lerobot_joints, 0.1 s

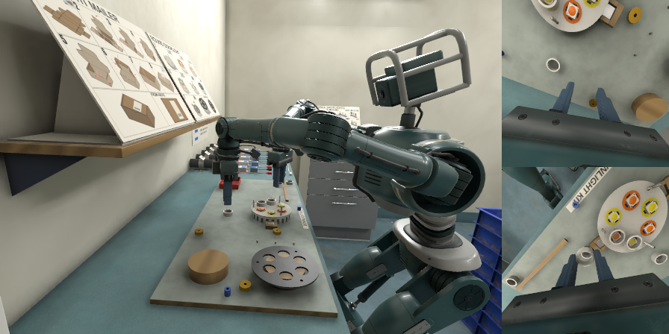R joints 119 32 -108 111 -68 80 -77, 399 -101 99, 1 -1 -100, 51 86 -1, 31. L joints 110 16 -109 66 -69 87 -121, 562 98 105, 1 1 -100, -22 97 1, 42. Torso joints 251. Base. Camera 455 828 392, 5 -97 -25, -100 -6 3
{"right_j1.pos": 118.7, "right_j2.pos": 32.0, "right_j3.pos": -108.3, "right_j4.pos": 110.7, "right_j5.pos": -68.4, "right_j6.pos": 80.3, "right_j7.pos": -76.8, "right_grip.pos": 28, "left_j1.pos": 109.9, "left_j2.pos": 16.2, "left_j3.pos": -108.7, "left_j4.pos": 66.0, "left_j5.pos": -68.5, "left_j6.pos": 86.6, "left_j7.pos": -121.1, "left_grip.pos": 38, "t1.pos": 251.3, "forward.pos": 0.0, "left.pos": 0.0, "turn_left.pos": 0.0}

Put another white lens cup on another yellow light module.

{"right_j1.pos": 117.7, "right_j2.pos": 23.9, "right_j3.pos": -106.4, "right_j4.pos": 106.8, "right_j5.pos": -66.8, "right_j6.pos": 79.2, "right_j7.pos": -67.5, "right_grip.pos": 24, "left_j1.pos": 108.6, "left_j2.pos": 16.2, "left_j3.pos": -108.5, "left_j4.pos": 63.4, "left_j5.pos": -68.7, "left_j6.pos": 87.0, "left_j7.pos": -125.9, "left_grip.pos": 38, "t1.pos": 251.3, "forward.pos": -0.2, "left.pos": 0.0, "turn_left.pos": 0.0}
